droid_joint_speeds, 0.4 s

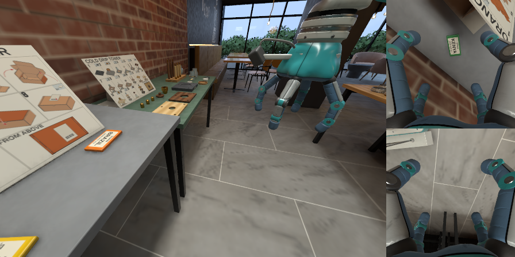R joints 62 50 -53 114 80 -101 122, 408 -194 923, 0 0 -100, 64 -77 0, 101, tips 0 -57 123, 57 0 123, 0 57 123, -57 0 123. L joints 58 123 -59 90 118 -87 60, 302 645 1108, 11 -2 -99, -30 -95 -1, 100, tips 0 56 124, 57 0 123, 0 -57 124, -56 0 123. Torso joints 432. Base. Head 0 33. Camera 166 0 1045, 84 0 -54, 0 -100 0

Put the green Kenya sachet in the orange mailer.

[0.00, 0.00, 0.00, 0.00, 0.00, 0.00, 0.00, 0.20, 0.000, 0.000, 0.000, 0.000, 0.000, 0.000, 0.000, 0.000, 0.000, 0.000, 0.000, 0.000, -0.28, -0.12, -0.50, -0.06, 0.04, 0.59, -0.05, 0.21, 0.000, 0.000, 0.000, 0.000, 0.000, 0.000, 0.000, 0.000, 0.000, 0.000, 0.000, 0.000, 0.000, 0.000, 0.000, 0.000, 0.00, 0.00]
